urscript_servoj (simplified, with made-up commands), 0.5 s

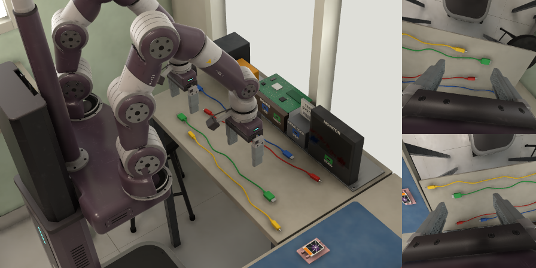R joints 15 0 15 126 0 39 -15, 323 -258 971, 0 0 -100, 0 100 0, 94. L joints -23 9 19 119 0 33 23, 344 66 927, 0 0 -100, 0 100 0, 94. Torso joints 657. Base. Camera -346 -1136 2051, 39 63 -68, 81 -58 -7
right: servoj([0.2554, 0.0020, 0.2570, 2.2028, 0.0003, 0.6808, -0.2557])
right: rq_move(0)
left: servoj([-0.4076, 0.1647, 0.3384, 2.0695, 0.0014, 0.5679, 0.4060])
left: rq_move(0)
set_torso([0.657])
set_base([0.000, 0.000, 0.0000])

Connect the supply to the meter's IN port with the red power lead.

right: servoj([0.2711, 0.0846, 0.2878, 2.1396, 0.0068, 0.5782, -0.0327])
right: rq_move(179)
left: servoj([-0.4021, 0.1862, 0.3585, 2.0537, -0.0569, 0.5019, 0.6896])
left: rq_move(179)
set_base([0.000, 0.000, -0.0001])
